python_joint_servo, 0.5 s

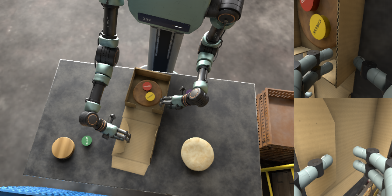R joints 31 -2 52 44 -82 -99, 580 -56 38, 5 71 -71, -9 71 70, 30, tips 0 -24 144, 12 23 147, -12 23 147. L joints -13 1 114 37 -98 -81, 347 102 57, 2 -59 -81, -3 81 -59, 30, tips 0 25 145, 12 -23 146, -12 -23 146. Torso joints 780. Base. Camera 781 82 1172, -37 -7 -93, -26 96 3
right.servo_j([0.538, -0.032, 0.915, 0.764, -1.423, -1.727])
right.gripper.move(0.030)
right.move_thumb(0.000, -0.024, 0.144)
right.move_index(0.012, 0.023, 0.147)
right.move_middle(-0.012, 0.023, 0.147)
left.servo_j([-0.221, 0.014, 1.996, 0.651, -1.716, -1.418])
left.gripper.move(0.030)
left.move_thumb(0.000, 0.025, 0.145)
left.move_index(0.012, -0.023, 0.146)
left.move_middle(-0.012, -0.023, 0.146)
torso.move(0.780)
base.move(0.000, 0.000, 0.000)

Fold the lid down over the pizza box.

right.servo_j([0.548, -0.034, 0.861, 0.772, -1.393, -1.756])
right.gripper.move(0.057)
right.move_thumb(0.000, -0.051, 0.148)
right.move_index(0.012, 0.022, 0.147)
left.servo_j([-0.206, 0.014, 1.976, 0.650, -1.713, -1.420])
left.move_thumb(0.000, 0.025, 0.146)
left.move_index(0.012, -0.022, 0.147)
